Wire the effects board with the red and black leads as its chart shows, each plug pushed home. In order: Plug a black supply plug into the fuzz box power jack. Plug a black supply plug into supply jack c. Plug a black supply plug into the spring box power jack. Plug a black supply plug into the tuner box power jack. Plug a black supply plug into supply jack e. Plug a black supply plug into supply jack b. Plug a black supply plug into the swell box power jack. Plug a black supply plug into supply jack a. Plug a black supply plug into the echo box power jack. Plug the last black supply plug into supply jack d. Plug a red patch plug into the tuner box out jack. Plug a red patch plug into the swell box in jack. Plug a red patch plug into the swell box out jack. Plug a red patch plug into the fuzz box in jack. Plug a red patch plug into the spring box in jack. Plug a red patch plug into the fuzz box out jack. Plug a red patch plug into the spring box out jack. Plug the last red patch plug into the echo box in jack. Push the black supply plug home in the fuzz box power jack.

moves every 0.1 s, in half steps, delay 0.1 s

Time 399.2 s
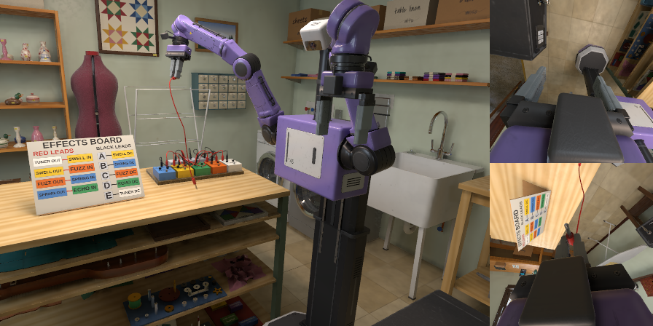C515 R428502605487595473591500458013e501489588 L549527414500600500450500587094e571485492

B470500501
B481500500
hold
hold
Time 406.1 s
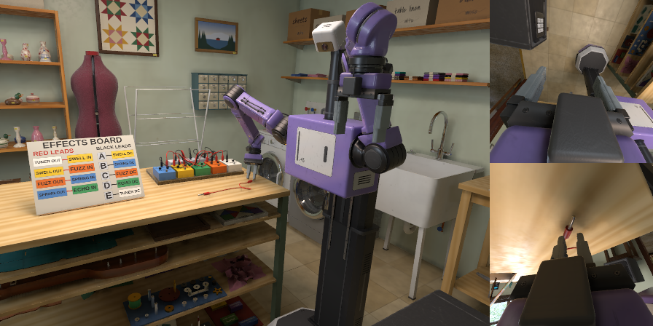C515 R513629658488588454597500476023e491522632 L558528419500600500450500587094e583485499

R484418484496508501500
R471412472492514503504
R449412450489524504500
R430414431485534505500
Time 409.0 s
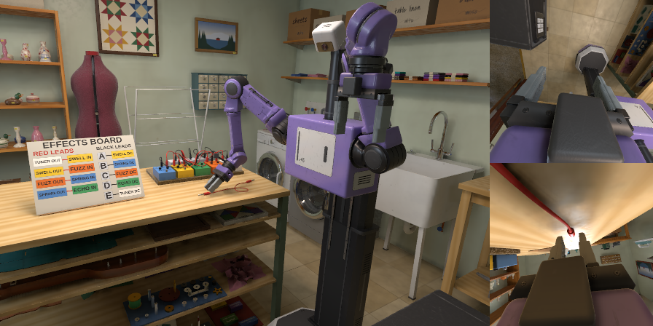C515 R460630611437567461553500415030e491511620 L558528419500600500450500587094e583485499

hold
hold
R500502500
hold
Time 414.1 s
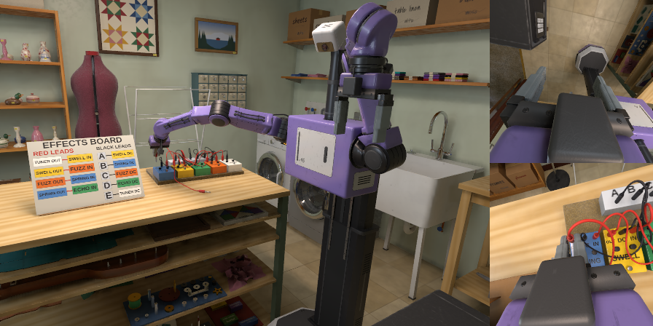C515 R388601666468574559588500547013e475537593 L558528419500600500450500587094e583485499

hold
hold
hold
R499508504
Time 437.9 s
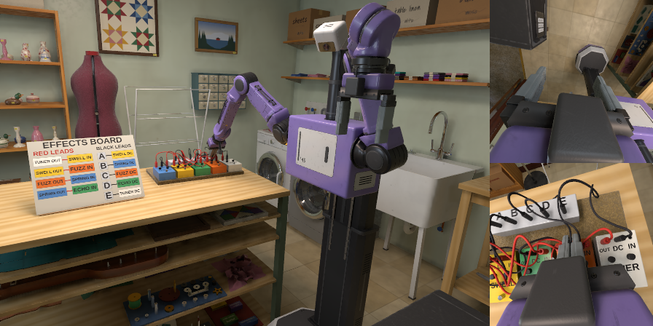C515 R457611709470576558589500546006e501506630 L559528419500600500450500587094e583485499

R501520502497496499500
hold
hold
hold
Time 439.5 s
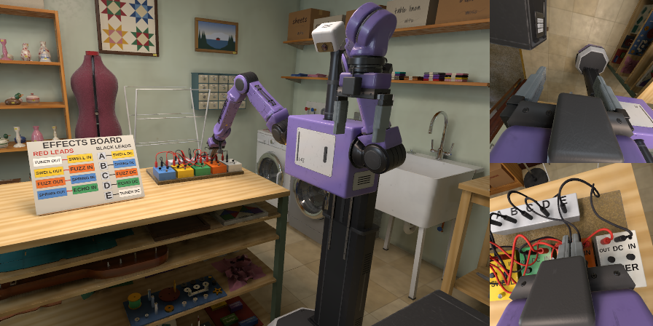C515 R457611709470577556588500547006e503505630 L558528419500600500450500587094e583485499

hold
R502496499502500499511
hold
R502492499
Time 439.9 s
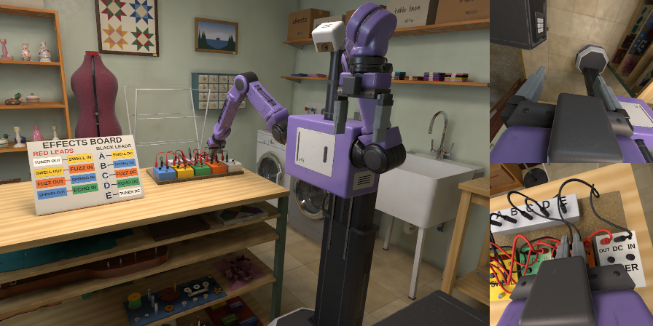C515 R457610709470577557588500547016e503505630 L558528419500600500450500587094e583485499

R501488502500500500500
R501476502
R501462502
R499450496
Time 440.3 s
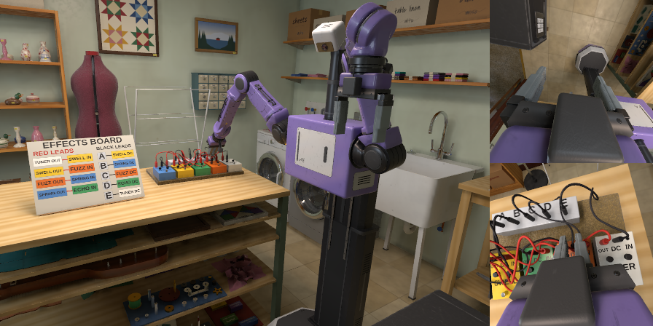C515 R457607709470577557588500547017e503504629 L558528420500600500450500587094e583485499

R494442494499500498506
R480444486497500497500
R467450480492500496505
R457462473490500497500
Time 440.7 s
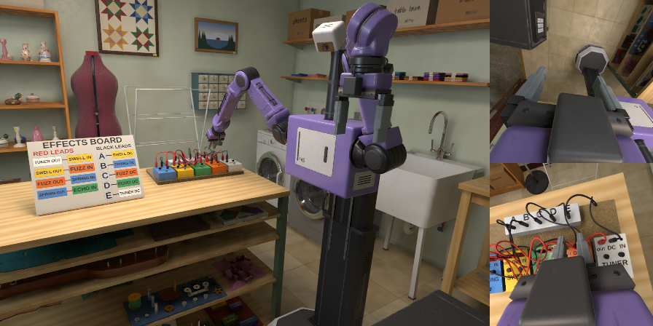C515 R455598707470577556588500547028e503501623 L558528419500600500450500587094e583485499

R453474470490500497500
R459482474492500496500
R470490481e475512471
R483494489497500497500
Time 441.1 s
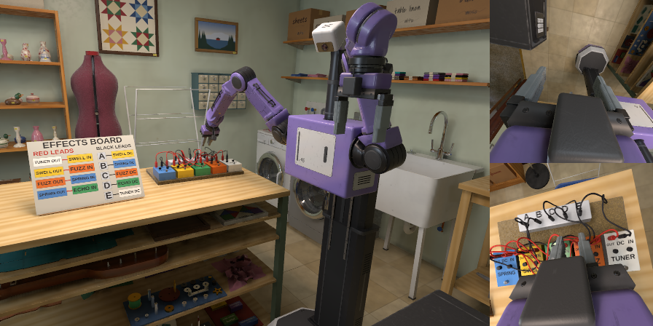C515 R448593703472581552588500547028e499501615 L558528419500600500450500587094e583485499

R494498496497500499503
hold
hold
R500500500
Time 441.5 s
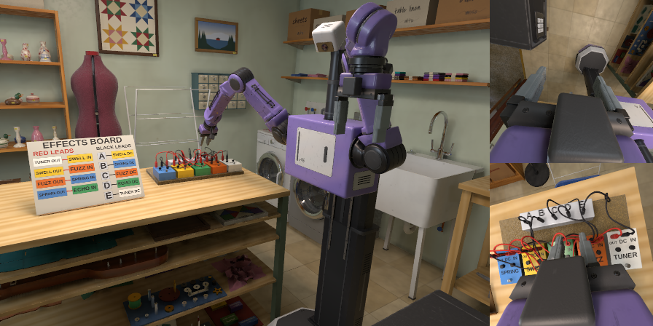C515 R447593702473582551588500547031e497502613 L558528419500600500450500587094e583485499

hold
hold
hold
hold
hold
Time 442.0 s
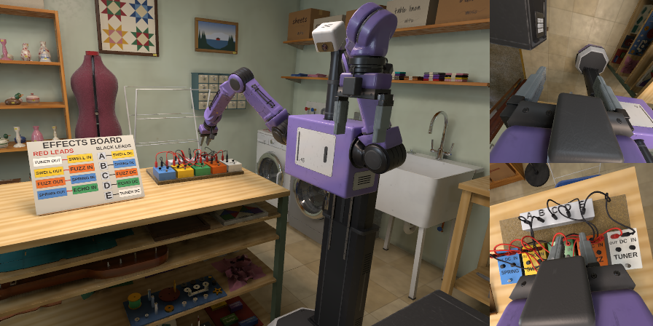C515 R447593702473582551588500547031e497502613 L558528419500600500450500587094e583485499

R501496491
R501490478500500500506
R500480458
R499470437500500500508
R501462417
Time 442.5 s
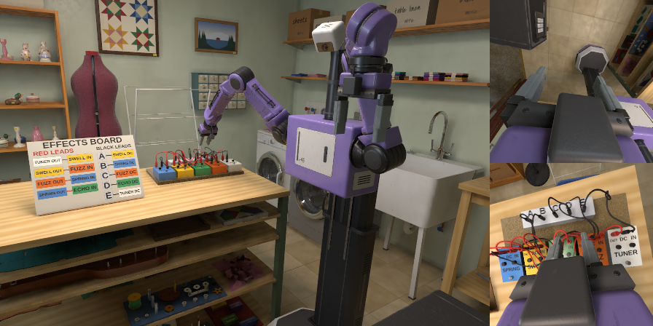C515 R447592699473582551588500547037e497501610 L558528420500600500450500587094e583485499

R501456404497500499505
R501458404
R502462415
R501472436
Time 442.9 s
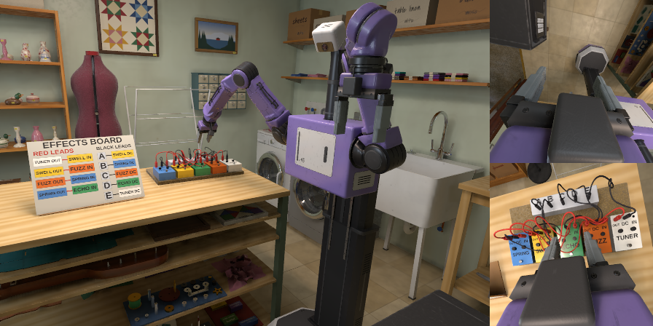C515 R447585684473582551588500547048e501496596 L558528419500600500450500587094e583485499

R502482457
R500490477
R501496489499500498503
hold
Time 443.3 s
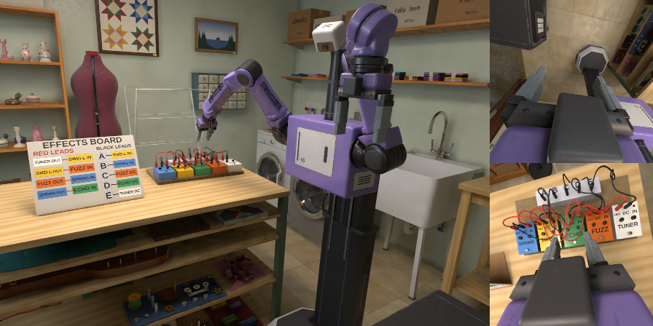C515 R447581675473582550588500547048e504495586 L558528419500600500450500587094e583485499

hold
hold
R500500500
hold
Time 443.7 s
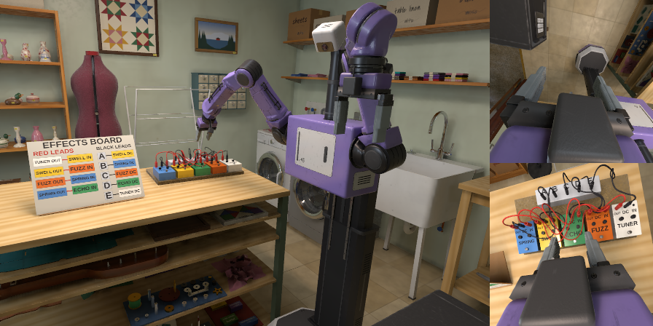C515 R447581674474582550588500547051e504495586 L558528419500600500450500587094e583485499

hold
hold
hold
hold
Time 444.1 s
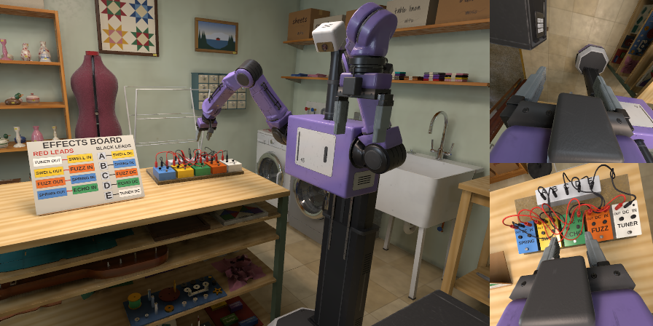C515 R447581674474582550588500547051e504495586 L558528419500600500450500587094e583485499

hold
hold
hold
hold
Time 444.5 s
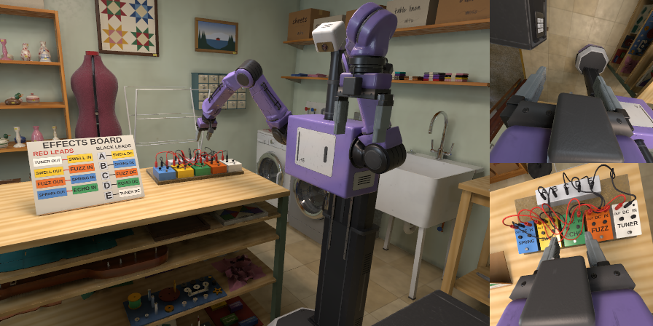C515 R447581674474582550588500547051e503495586 L558528419500600500450500587094e583485499

done
